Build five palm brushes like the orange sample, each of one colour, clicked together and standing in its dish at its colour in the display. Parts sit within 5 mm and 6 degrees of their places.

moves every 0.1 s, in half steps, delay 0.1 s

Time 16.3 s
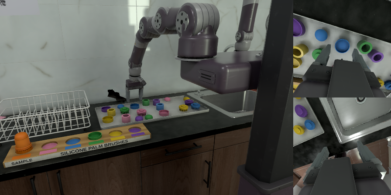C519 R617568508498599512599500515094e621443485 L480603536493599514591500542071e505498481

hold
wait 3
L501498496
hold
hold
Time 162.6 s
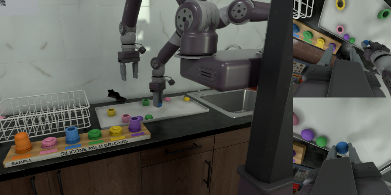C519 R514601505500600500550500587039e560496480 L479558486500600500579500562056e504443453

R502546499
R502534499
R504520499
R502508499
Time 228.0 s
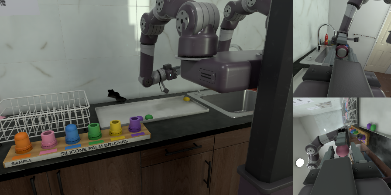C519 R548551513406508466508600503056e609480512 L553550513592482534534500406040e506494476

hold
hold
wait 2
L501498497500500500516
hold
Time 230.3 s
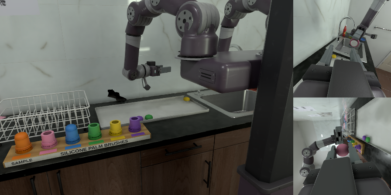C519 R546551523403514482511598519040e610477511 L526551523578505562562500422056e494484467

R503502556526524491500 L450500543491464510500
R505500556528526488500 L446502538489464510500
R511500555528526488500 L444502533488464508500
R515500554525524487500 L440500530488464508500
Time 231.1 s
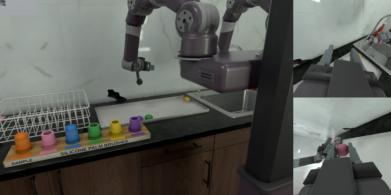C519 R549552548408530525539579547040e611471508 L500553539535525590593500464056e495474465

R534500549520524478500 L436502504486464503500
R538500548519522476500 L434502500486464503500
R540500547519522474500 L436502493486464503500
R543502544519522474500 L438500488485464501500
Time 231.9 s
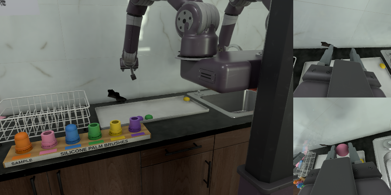C519 R566554569437546562577543547040e612464504 L472555538487545588599500515056e497465462

R560502526508520468500 L449500465488464496500
R563500522505520466500 L451502462486464496500
R565500515503520467500 L456504460485464495500
R564502507499518468500 L464502458487466492500
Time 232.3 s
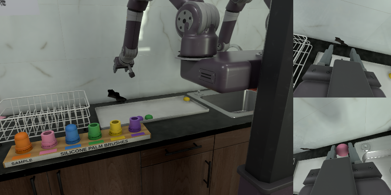C519 R579554575458555572591520537040e612461502 L460555531466555576591500541056e499461461

R557502495492514471500 L478502455484472491500
R546502481483510476500 L492502454481480488500
R532504463472506482500 L511504454475488483500
R519506451466502487500 L526504455472496480500
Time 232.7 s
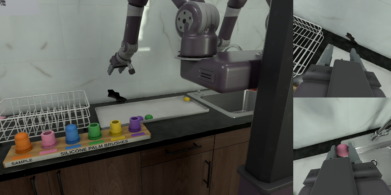C519 R591555575478566572596502527040e613456499 L454556522456566561581500559056e500457459

R516504443464500489500 L537504453469500477500
R517504439463502492500 L540504450469500477500
R518504436463502490500e505478483 L541504449470500476500
R517504435463500490500e502482482 L542504445470500476500
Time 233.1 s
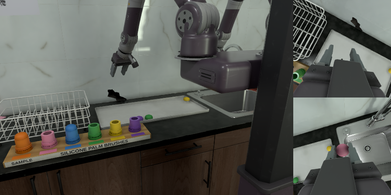C519 R595557562487586550597500525040e614448494 L462557510469586541580500560056e503448455

R518504430463500490500e502488487 L543502442469500477500
R517502435465500491500e502488493 L542502445471500478500
R511500458477500495500 L526502465483500487500
L511500488
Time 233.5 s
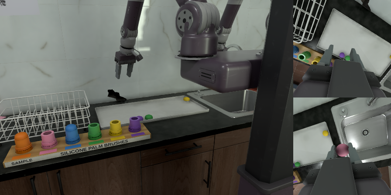C519 R599557549493596529597500525040e614446492 L470558500482595524580500561056e504445454

L503500497497502499500
hold
hold
R511500466486500496500 L522500473488500489500
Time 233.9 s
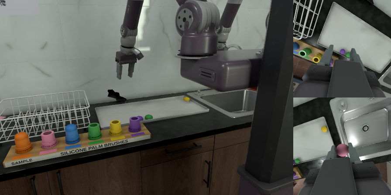C519 R599557548493597525597500525040e614446492 L471558499484596521580500560056e504445454

R518502436471498491500 L541502447474500481500
R519500434469498492500 L542500445474498480500
R516500443472500493500 L535498454477500483500
R509500465482502496500 L524498470485500488500
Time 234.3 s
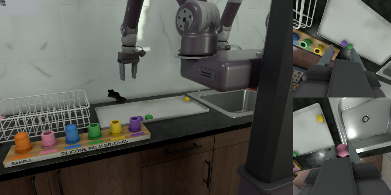C519 R602558538498600509597500526040e615444491 L477559490494600507580500560056e504444454

R502500482490500497500 L512500485494500494500
R485506486496494499500
R463516485498488501500
R438528480500480500500 L501498497
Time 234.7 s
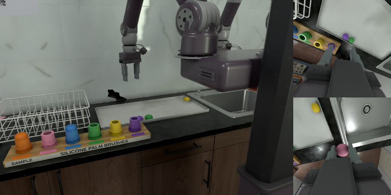C519 R600559532500600500596500529040e612445492 L480559487500600500580500560056e504443454

R419536474501474502500
R412540472501472502500
R407540471501472502500
R407540471501472502500
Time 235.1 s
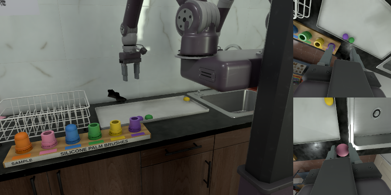C519 R585566527501600500590500544040e603450493 L480559487500600500580500560056e504443454

R410540472501472502500
R410538472501474502500
R409538471501474502500
R409540471501476502500
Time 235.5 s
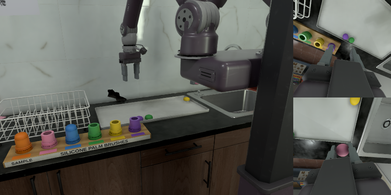C519 R562577520501600500577499564040e585462490 L480559487500600500580500560056e504443454

R408540473501478504500
R408540473499478504500
R410540472499478503500
R410540472501480502500
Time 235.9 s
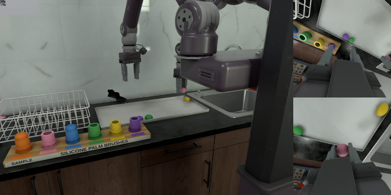C519 R544585515501600500567500575040e575471488 L480559486500600500580500560056e504443454

R410540472501480504500
R412538474501482504500
R419534475501484502500
R438526480501488502500
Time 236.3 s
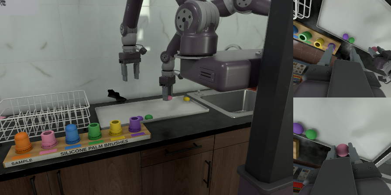C519 R525594509501600500555500584040e565485483 L480559486500600500580500560056e504443454

R459518487501492502500
R478508493
R490504497
R497516499
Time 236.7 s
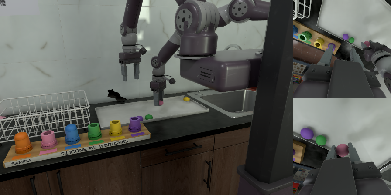C519 R514599505501600500549500587040e560496480 L480559486500600500580500560056e504443454

R500532500
R502544499
R502546499
R504534499
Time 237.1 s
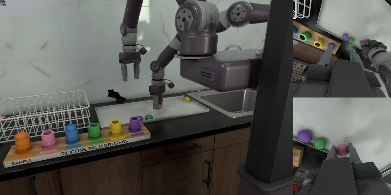C519 R514607505501600500549500587040e560506479 L480559486500600500580500560056e504443454

R504518499
R502510499
R502506499
hold
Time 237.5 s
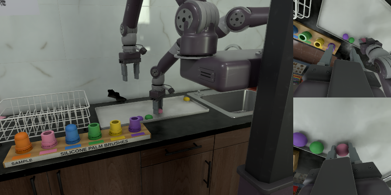C519 R514612505501600500549500587040e561510479 L480559486500600500580500560056e504443454

R504498499501500502516
hold
hold
hold
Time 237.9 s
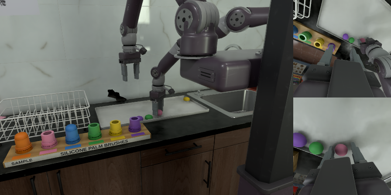C519 R514612505500600500549500587056e561510479 L480559486500600500580500560056e504443454

R502496499
R502484499
R504470499
R504456499
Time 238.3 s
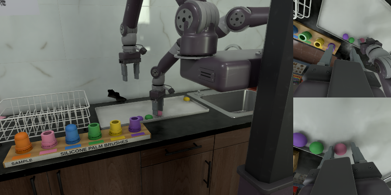C519 R514611505500600500549500587056e561508479 L480559486500600500580500560056e504443454

R504446499
R503456497
R503470497
R504482499
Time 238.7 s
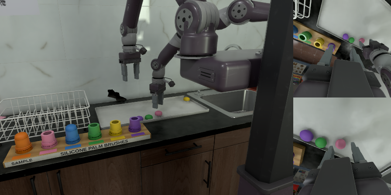C519 R514602505499600500549500587056e560498480 L480559486500600500580500560056e504443454

hold
R502496499
hold
hold
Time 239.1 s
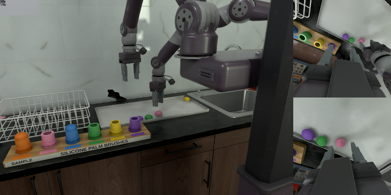C519 R514599505500600500549500587056e560496480 L480559487500600500580500560056e504443454

hold
hold
R504498499 L504498499
R504498501 L504498501
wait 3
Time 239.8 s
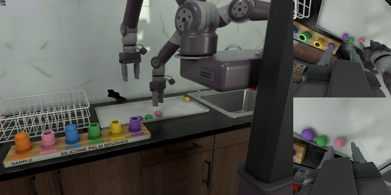C519 R514599505500600500549500587056e560496480 L480559487500600500580500560056e504443454

R523492498 L514512504501504502500
R545484497501504502500 L527528512501508504500
R571476498501510502500 L545544520503514503500
R591470500501512502500 L557558529508518504500
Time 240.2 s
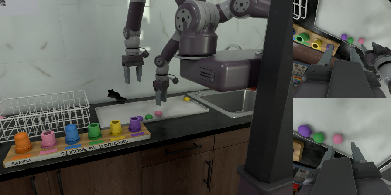C519 R523597505499600501552500585056e564486481 L485565489499600501583500555056e506447458

R599468499501514502500 L564566531508520504500
R601468498501514502500 L564568531508522504500
R602468500501516502500 L562568531510522503500
R602468500503518501500 L562568531510520503500
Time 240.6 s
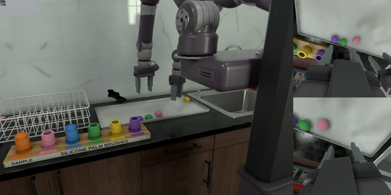C519 R542590506496600502560501580056e571474483 L497579496497600506590500543056e510455466

R601468498503518501500 L564568532510520503500
R601468498502520499500 L564566531510520503500
R602468500502524499500e531476504 L554560528508518504500e537560521
R602468500503524501500e559458511 L543554521507514502500e532558512
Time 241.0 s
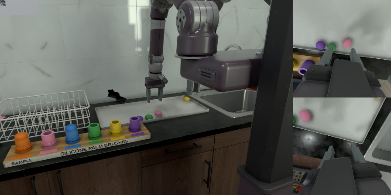C519 R563583506495600505572500570056e583462485 L510594502496599512596500529056e517468475

R602466500501526502500e566460506 L526538512505508502500e518540504
R604468499500528500500 L511522502e509526501
R601468498502530499500 L504512499
R602468500504534501500e564464507 L501506497
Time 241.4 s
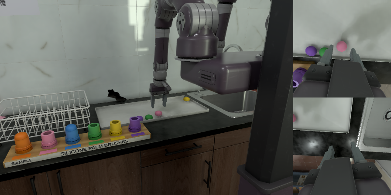C519 R588575507495600508586500551056e601451486 L515602505496599515597500524056e522478476

R598470501503534501500e558464520
R592474502503532501500e555468523 Le499502498
R573480502500526500500
R551486501500518500500 L500498500
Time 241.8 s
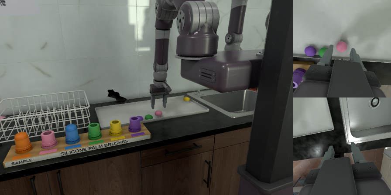C519 R605570507496599511595501532056e610445488 L515603505496599515597500524056e522479476

R530490500502510499500 Le500500506
R515494501501506497500 Le499498509
Le497498510
Le497498510
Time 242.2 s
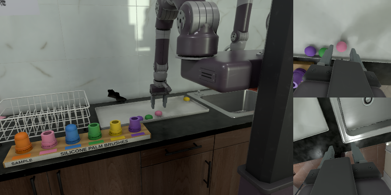C519 R610569507497599512597500525056e616443488 L515603505496599515597500524056e522479475

Le497498510
Le497498510
Le497498510
L501498497e497498510
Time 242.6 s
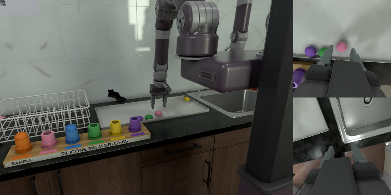C519 R610569508497599512597500525056e616443488 L515603505496599515597500524056e522479475

Le497498510
R499498496 Le497498510
Le497498510
Le497498510
Le497498510
Le497498510
Le497498510
Le497498510
L501506497
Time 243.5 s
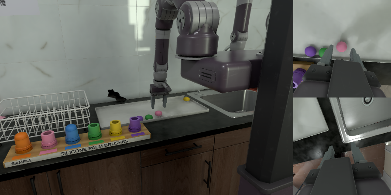C519 R610569507497599512597500525056e615443488 L515603505496599515597500524056e522479475

L501522497
L500532500
L500534500
L500526500
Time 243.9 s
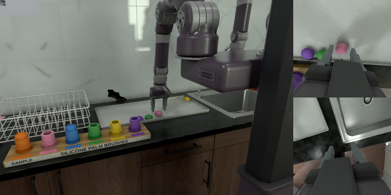C519 R610569507497599512597500525056e615443488 L515609505496599515597500524056e522485475

L501514497
L501504497
L501500497
hold
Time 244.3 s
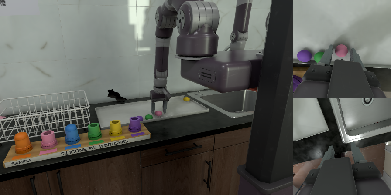C519 R610569507497599512597500525056e615443488 L515611505496599515597500524056e522487475

hold
L499498498500500500471
hold
hold
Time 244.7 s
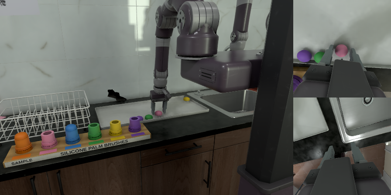C519 R610569507497599512597500525056e615443488 L515611505496599515597501524040e522488475

hold
L501486497
L501466497
L490446489500496500500
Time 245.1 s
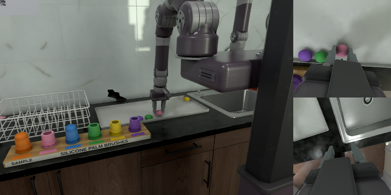C519 R610569507497599512597500525056e615443488 L515608505496599515597500524037e522484475

L471430472500490500500
L452434453499482498500
L434456439499474498500
Re501500502 L423472432500470500500e452474447
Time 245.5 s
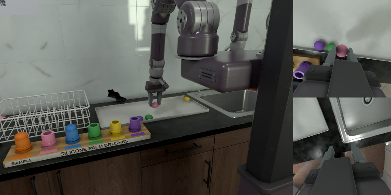C519 R610569507497599512597500525056e615443488 L507596498495599515594500534037e518473471

L416478430498468501500e453484438
L413478429498466501500
L413478429498466501500
L414480431498466501500
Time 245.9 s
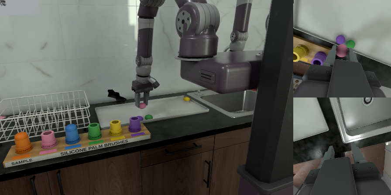C519 R610569507497599512597500525056e615443488 L490591483491599513583500556037e507467460

L412482431500466500500
L411482434500466500500e444488454
L409482435500466500500
L407484435500468500500
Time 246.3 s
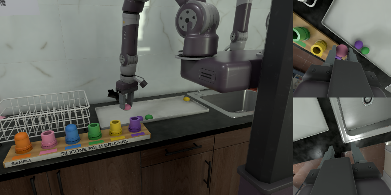C519 R610568507497599511597500525056e615442489 L471587469488599510566500575037e494464450

L406486433500468500500
L406486433500470500500
L408486437499472503500
L407488440499474503500
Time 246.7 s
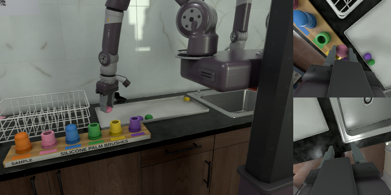C519 R610569507497599512597500525056e615442489 L451585455487599508547499588037e484463439

L405490442498476501500
L405492447500478500500
L405492447501480502500
L405492449499482503500
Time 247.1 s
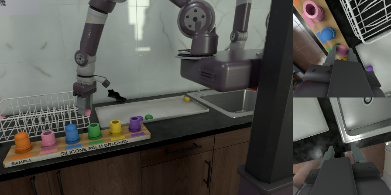C519 R610569507497599512597500525056e615442489 L430583444486599505531499595037e476466430

L406492450499482503500
L404494451499484503500
L402496452499486503500
L406500457501488502500
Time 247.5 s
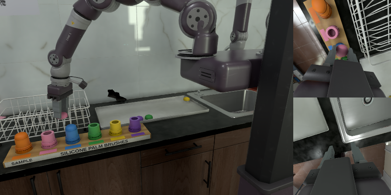C519 R610569507497599512597500525056e615442489 L409582433485599503518500598037e468474423

L414506460501490502500
Re499500498 L436512468499492503500e469562483
L468516482
L489516493501498502500
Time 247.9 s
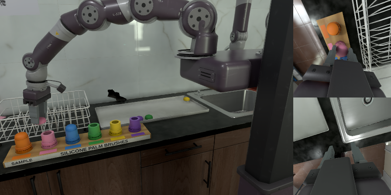C519 R609568507497599512597500525056e615442489 L392585425485599502512500599037e460491417

L499510498
hold
L502500499
hold
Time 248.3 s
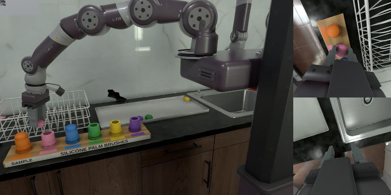C519 R610569507497599512597500525056e615443489 L392587425485599502511500599037e460493417

hold
hold
L514498497499500496500
L525500498499500492500
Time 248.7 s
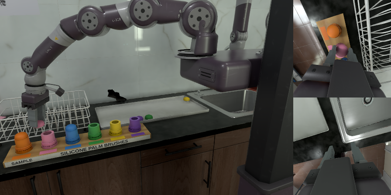C519 R610569507497599512597500525056e615443489 L392587425485599502511500599037e460493417

L531504498498500488500
L533508497497500486500
L527512497499500490500
L518514498499500492500
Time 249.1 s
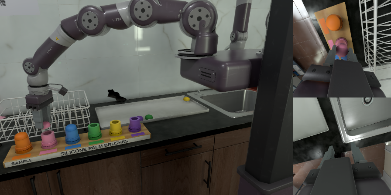C519 R610569507497599512597500525056e615443489 L398589425494600500511501599037e460493418

L510516499
L506516498
L504516499
L502514499
